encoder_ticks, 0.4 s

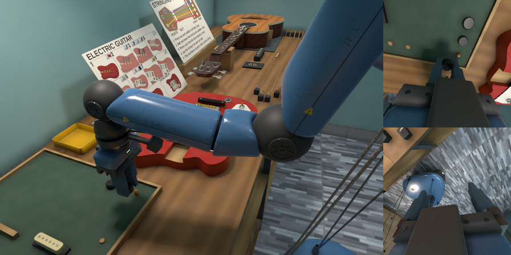R joints 31 -3 116 0 -113 -28, 357 -382 118, 0 0 -100, -5 -100 0, 94. L joints 31 12 90 1 -103 -9, 448 431 75, 0 -2 -100, 37 -93 1, 24. Torso joints 771. Base. Camera 8 630 529, 61 -57 -55, -70 -71 -4
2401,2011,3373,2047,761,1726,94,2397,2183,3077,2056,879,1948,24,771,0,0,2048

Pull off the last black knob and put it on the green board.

2400,2011,3373,2046,761,1726,94,2419,2195,2959,2051,989,1924,0,771,0,0,2048
